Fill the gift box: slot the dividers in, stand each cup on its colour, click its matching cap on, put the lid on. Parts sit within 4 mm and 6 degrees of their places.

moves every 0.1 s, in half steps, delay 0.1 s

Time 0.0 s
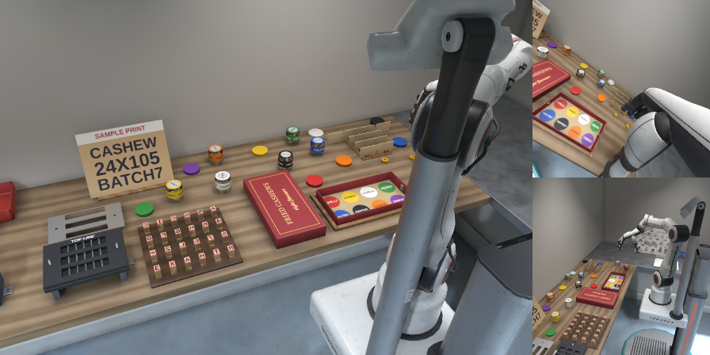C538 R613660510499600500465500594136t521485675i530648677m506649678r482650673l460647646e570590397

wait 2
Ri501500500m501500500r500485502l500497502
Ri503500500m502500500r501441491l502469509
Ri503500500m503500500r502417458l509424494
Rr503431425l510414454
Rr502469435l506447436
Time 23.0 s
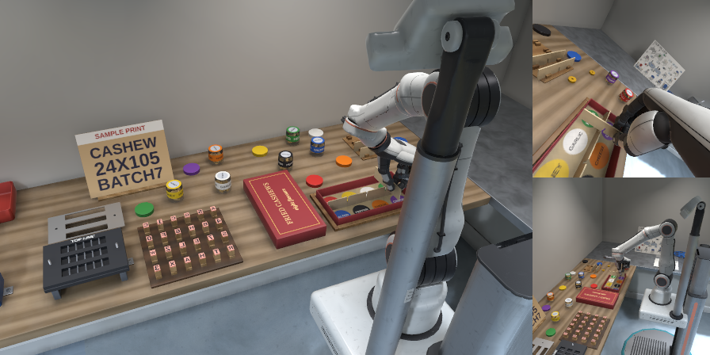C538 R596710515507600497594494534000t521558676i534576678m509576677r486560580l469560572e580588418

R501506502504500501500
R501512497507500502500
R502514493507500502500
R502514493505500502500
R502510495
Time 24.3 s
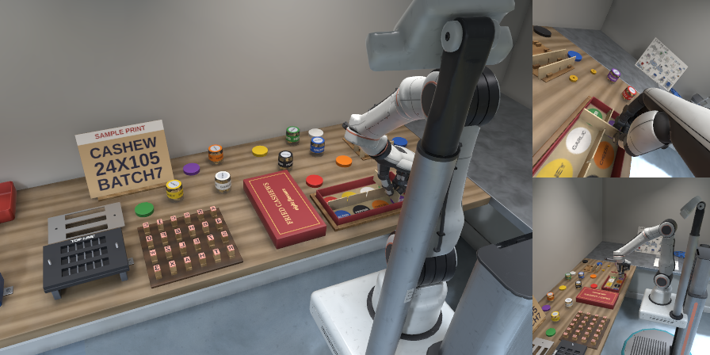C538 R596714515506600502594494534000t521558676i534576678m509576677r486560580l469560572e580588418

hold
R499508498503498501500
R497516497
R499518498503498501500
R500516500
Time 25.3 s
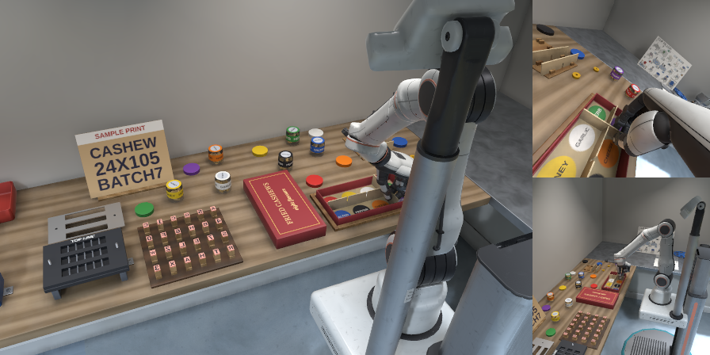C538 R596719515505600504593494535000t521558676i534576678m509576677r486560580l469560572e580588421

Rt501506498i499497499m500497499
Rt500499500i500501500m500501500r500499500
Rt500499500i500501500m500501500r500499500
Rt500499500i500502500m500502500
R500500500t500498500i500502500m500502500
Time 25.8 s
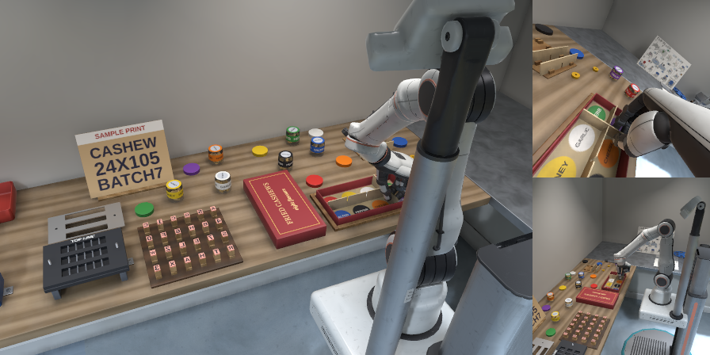C538 R596719515505600504594494535001t521556676i534577678m509578677r486560580l469560572e580588421

R500496500t500494500i500507500m500506500r500500502l500499502
R500490500500498500500t500494500i500506500r500499503
R500468500500496500500r500498508l501497507
R501446504500492500500l501498504
R504424524498476501500l501498507
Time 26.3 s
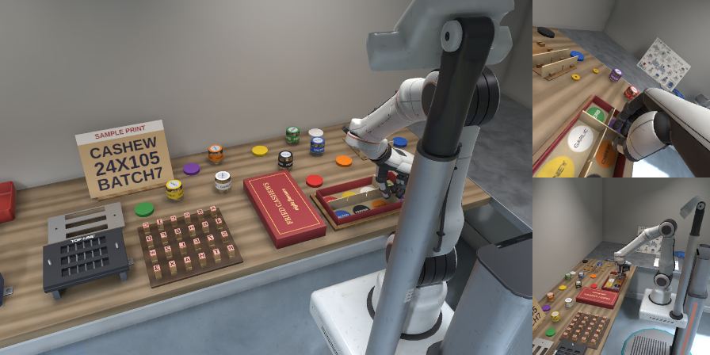C538 R596714515505600504593494537013t521550676i534584678m509584678r486558586l469557577e580588418

R505418545499458503500r500500503l501499506
R508440569499450503500r500500503l501499506
R509470590498446501500r500500503l500500503
R510494598498444501500r500500503l500500501
R509508595501444502500r500500503
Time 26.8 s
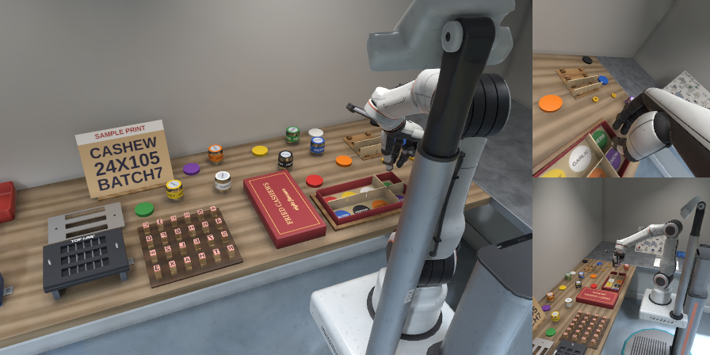C538 R597700533502600502569497572014t521549676i534584678m509584678r486557591l469555584e582588411

R508512582503450501500
R509510571503456501500
R507506561503464501500
R506506553503470501500
R506506547503470501500
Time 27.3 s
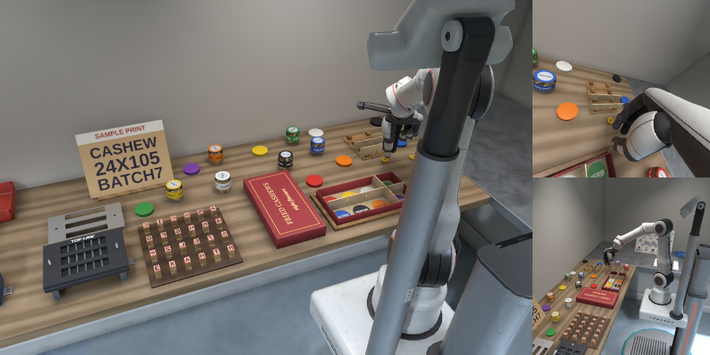C538 R599702553501600501533499594014t521549676i534584678m509584678r486557594l469555584e583589428

R506506547503472501500
R505508549503472501500
R503510550501472502500
R504510554501470502500
R505508562501464502500
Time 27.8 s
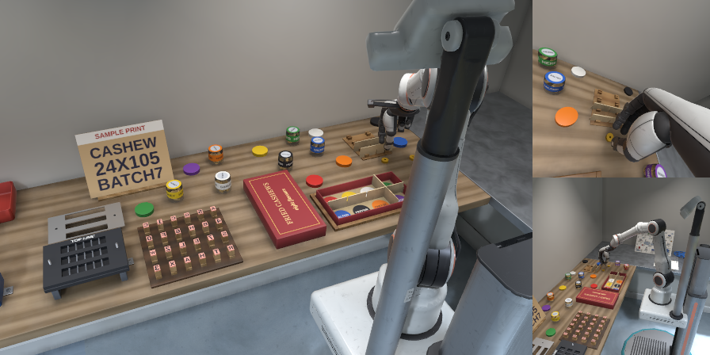C538 R600704567501600501506499600014t521549676i534584678m509584678r486557594l469555584e587592441

R506510575501460502500
R507514591501456502500
R506518593501458502500
R506518576501472504500
R502514548501486504500
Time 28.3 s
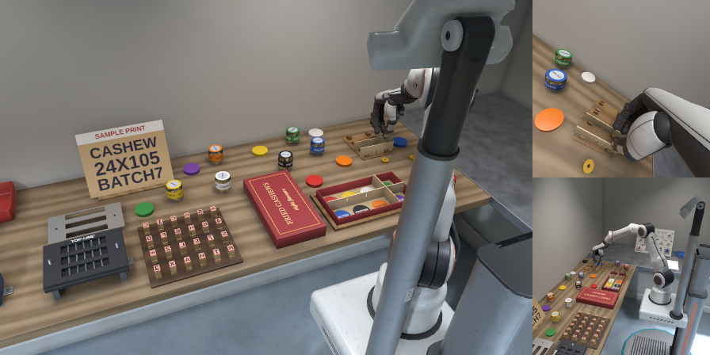C538 R602707589501600499468501595014t521549676i534584678m509584678r486557594l469555584e594605463

R499506520503494501500
hold
hold
hold
R499502498
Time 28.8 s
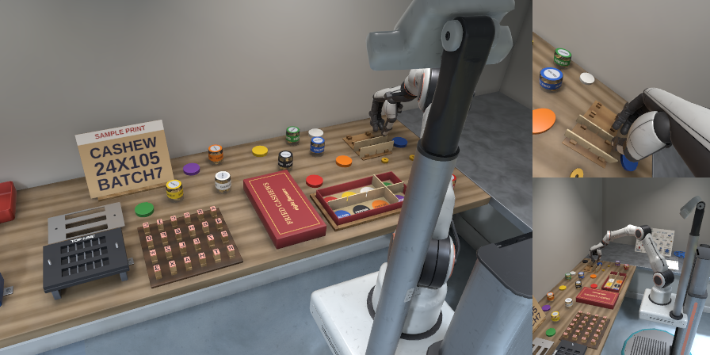C538 R603709594500600500464500593014t521549676i534584678m509584678r486557594l469555584e596610470

hold
R499500496
hold
hold
hold
R497518499
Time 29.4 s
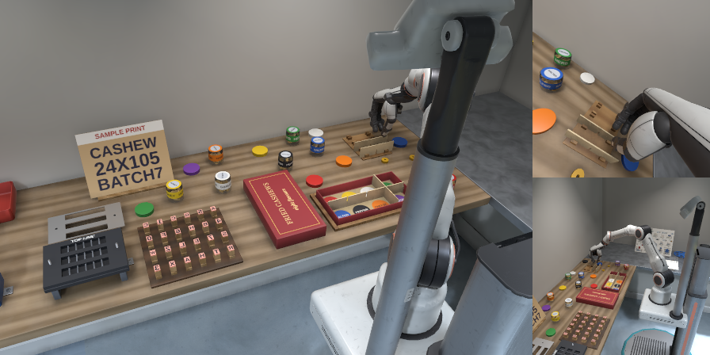C538 R602709594500600500464500593014t521549676i534584678m509584678r486557594l469555584e596610470

R496538499
R496544499
R497534499
R499520496
hold
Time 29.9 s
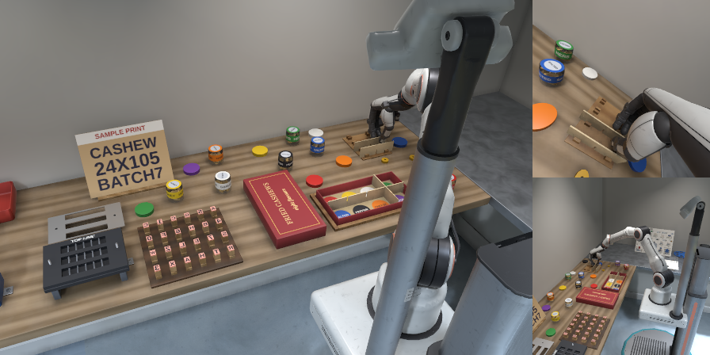C538 R602718594500600500464500593014t521549676i534584678m509584678r486557594l469555584e597612472

hold
hold
hold
R499496498
R499494498
hold
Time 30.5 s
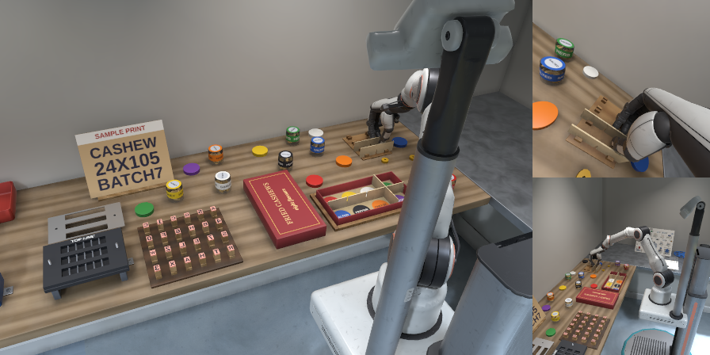C538 R602718594500600500464500593014t521549676i534584678m509584678r486557594l469555584e597612472

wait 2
Rt500504501i500494500m500496501
hold
Rt500504500i499494500m500495500
Rt500506500i499494500m500494500
Rt500506500i500495500m500494500
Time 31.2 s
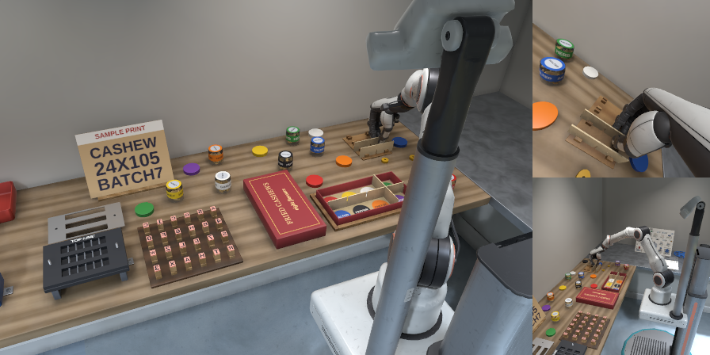C538 R602718594500600500464500593005t521553677i534578678m509580678r486557594l469555584e597612472

Rm500495500
Rt501506497i499496498m500498498
R501494497t501515494i498492497m499494496r500500496l501501497
R500472494t502524490i497488495m499490494l501501496
R497446486501504502500t503525490i497487494m499489494r500500496
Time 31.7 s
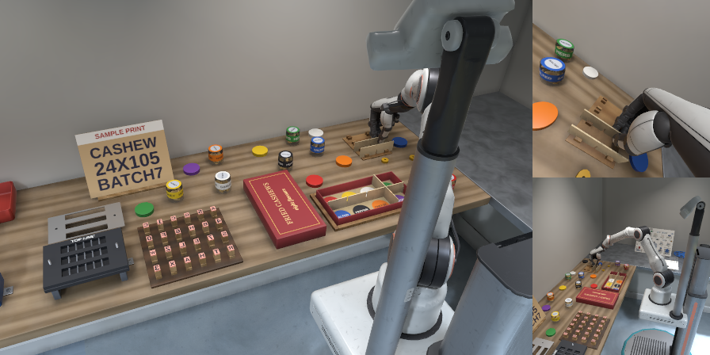C538 R602718594500600500464500593000t521556677i534575678m509576678r486557593l470556584e597612472

R491430463501520502500i496486495r500500496l501501496
R485432440502534499500r500500496
R480450426501540497500r500501496l501501497
R479474423499540498500r500501496l500501497
R481490428499536498500
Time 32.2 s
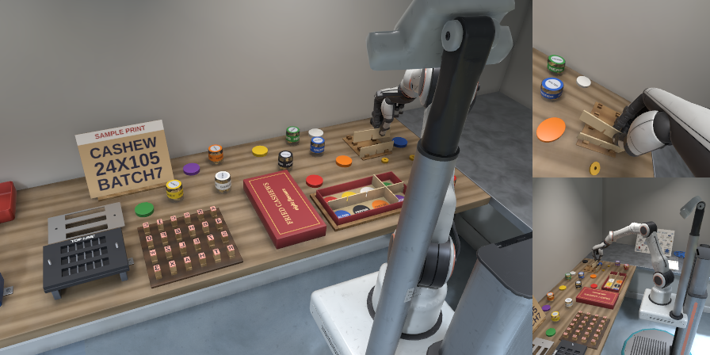C538 R599703583499600502486498599000t521557676i533575679m509575677r486558586l470557578e591599455

R484498438499532498500i497487494r499501496l500501497
R487500447499528498500
R489500451499526498500r499501497l500501497
R487500452497526499500
R487500452497528497500r500502498l500500499
